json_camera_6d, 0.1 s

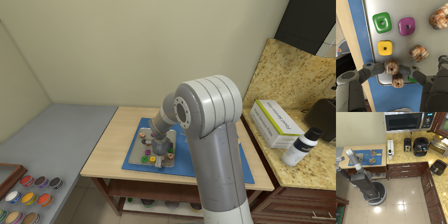R -36 269 822, 1 75 66, 19 -64 74, 31, tips 0 -29 158, 30 120 161, 0 25 159, -30 120 161. Base. Head -2 39. Camera 753, 0 -78 -63
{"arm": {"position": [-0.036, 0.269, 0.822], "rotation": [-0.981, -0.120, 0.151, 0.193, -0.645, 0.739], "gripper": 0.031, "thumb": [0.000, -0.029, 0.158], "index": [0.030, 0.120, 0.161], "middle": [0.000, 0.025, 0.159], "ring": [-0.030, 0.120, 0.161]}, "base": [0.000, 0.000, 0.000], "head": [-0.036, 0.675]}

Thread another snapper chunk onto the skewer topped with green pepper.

{"arm": {"position": [-0.032, 0.254, 0.810], "rotation": [-0.981, -0.121, 0.151, 0.193, -0.645, 0.739], "gripper": 0.016, "thumb": [0.000, -0.026, 0.156], "index": [0.030, 0.112, 0.167], "middle": [0.000, 0.022, 0.159], "ring": [-0.030, 0.112, 0.167]}, "base": [0.000, 0.000, 0.000], "head": [-0.036, 0.675]}
